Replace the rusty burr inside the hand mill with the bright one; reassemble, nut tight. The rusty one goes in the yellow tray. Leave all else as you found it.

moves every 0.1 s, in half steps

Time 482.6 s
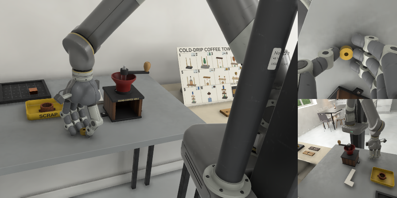C525 R459617427500600500418500558022t500475675i530514676m500520678r470513676e529481404

Rt500519492i500492497m500484494r500492497
R500496500t500517494i500496499m500482495r500496499
R498488500t500513496i500499501m500482495r500499501
R500472500t500510497i500500501r500501501
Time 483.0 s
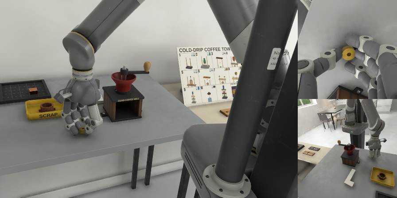C525 R459616427500600500418500558022t500479674i530506674m500524680r470505674e529481404

R500460500t500506498i500502501m500482494r500502501
R500466500t500502500i500504502m500484495r500504502
R500476500t500501500i500505502m500486496r500505502
Rt500499500i500505502m500488496r500505502
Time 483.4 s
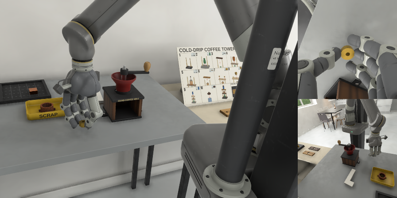C525 R459609427500600500418500558023t500476675i530509676m500522680r470509676e533478403

Rm500490497
R500500500t500501500i500503501r500503501
Rt500504499i500501500m500490496r500501500
R502496500t500508498i500499500m500489496r500499500
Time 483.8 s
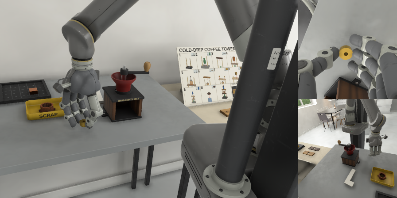C525 R459608427500600500418500558024t500472676i530513677m500519679r470513677e533478402

R502486502500494500500
R503472504500484500500t500509497
R508446513500468500500
R516426524500450500500t500507498m500491497
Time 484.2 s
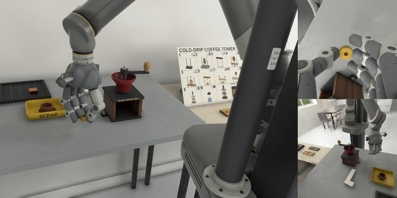C525 R460602428500600500412500547023t500473676i530511677m500519679r470511677e537476402

R524422532500434500500t500506499
R527430538500424500500r500501500
R527440540500420500500t500505499i500501500
R527450538500418498500
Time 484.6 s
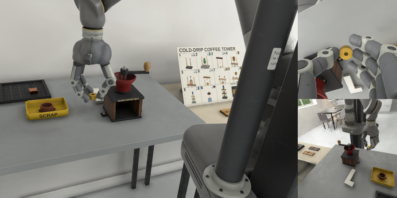C525 R465586436499600500400499493023t500473676i530511677m500519679r470512677e547471403

R526458536500418498500t500504498m500492497r500501500
R524462536500418498500i500501500
R525464538500418500500t500504499
R527464540500420500500t500507498i500499500m500490497r500499500
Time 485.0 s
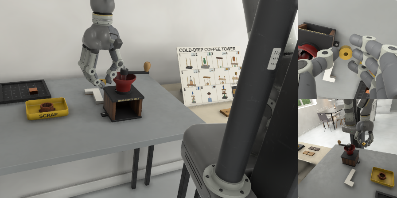C525 R471577444499600500423499436024t500472676i530512677m500519679r470513677e553469404

R529466542500420498500t500510497i500497499m500489496r500497499
R532464545500418498500t500511497m500488496
R537464552500420500500
R542462558500426500500t500508498m500489496
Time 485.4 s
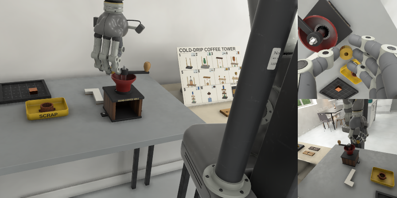C525 R478569454500600500474499403023t500474676i530510676m500520679r470510676e558468406

R543468560500438500500t500507498i500501500m500489496r500501500
R538478556500452500500t500505499
R527494542502468500500i500502501m500490497r500502501
R516506524502484500500t500505499
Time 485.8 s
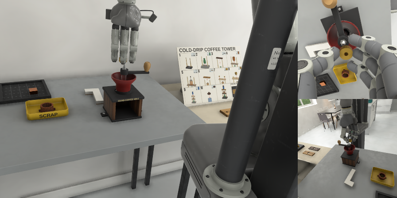C525 R486565466499600500511500401023t500473676i530511676m500520679r470511676e562468408

R508508509500492498500
Rt500504498m500491497
Ri500501500m500492497r500501500
Rt500504499
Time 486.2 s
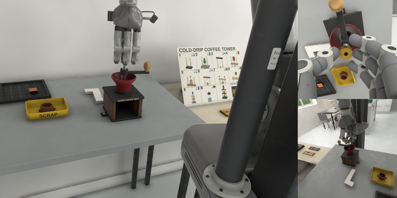C525 R487566467500600499515499401024t500473676i530512677m500519679r470512677e562469409

Rt500505499m500491497
R500502500502496502500t500509498i500499500m500489497r500498500
R500506498502492502500t500510497i500498499m500489496r500498499
R500508498500490500500
